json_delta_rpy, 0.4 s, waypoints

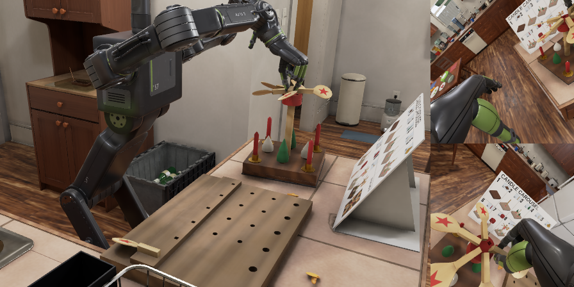R 533 1 268, 1 1 -100, 100 6 2, 1, tips 15 34 124, 16 56 126, 6 45 63, -10 43 56, -22 41 51. L 340 341 321, 0 0 -100, -100 0 0, 96, tips 15 12 123, 21 -106 124, 4 -106 125, -13 -107 122, -28 -104 102. Base. Camera 813 -1186 563, -37 85 -37, 91 41 3

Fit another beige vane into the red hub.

{"right": {"position": {"x": -0.6, "y": 0.4, "z": -3.1}, "thumb": {"thumb_x": 1.3, "thumb_y": 13.2, "thumb_z": -4.9}, "index": {"index_x": 2.3, "index_y": -13.1, "index_z": -5.1}, "middle": {"middle_x": 0.0, "middle_y": 0.0, "middle_z": -0.1}, "ring": {"ring_x": 0.2, "ring_y": -0.1, "ring_z": 0.0}, "little": {"little_x": 0.4, "little_y": 0.0, "little_z": 0.0}}, "left": {"position": {"x": 0.2, "y": 0.0, "z": 0.0}}}
